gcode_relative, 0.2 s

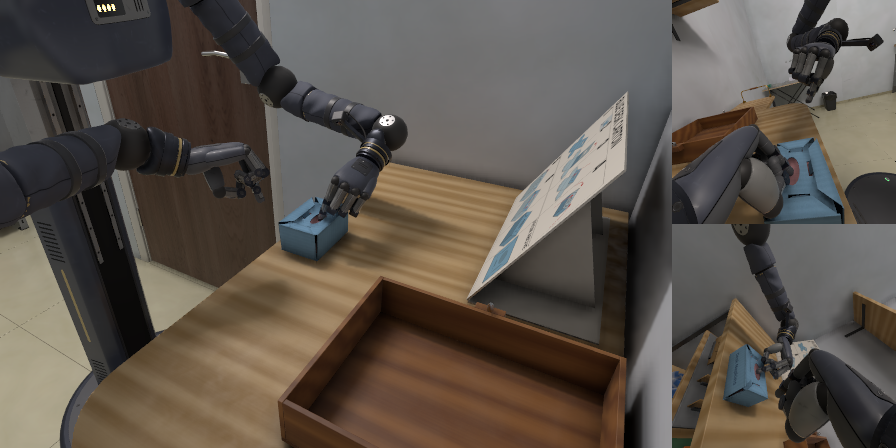R 338 -8 131, 54 17 -83, 42 80 44, 0, tips 21 44 80, 17 48 125, 7 44 74, -10 40 66, -22 39 60. L 419 87 57, -41 -36 -84, -11 93 -34, 0, tips 21 -45 80, 18 -44 123, 6 -43 74, -10 -40 66, -22 -39 60. Base. Camera 698 -604 478, -30 81 -51, 94 34 0

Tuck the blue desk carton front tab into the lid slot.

T1 G91 G1 X0.3 Y-21.4 Z2.6 A5.8 B2.1 C-5.3 S0.0
T2 G91 G1 X6.2 Y-0.6 Z4.1
T2 M100 (index) -0.4 -1.1 0.4
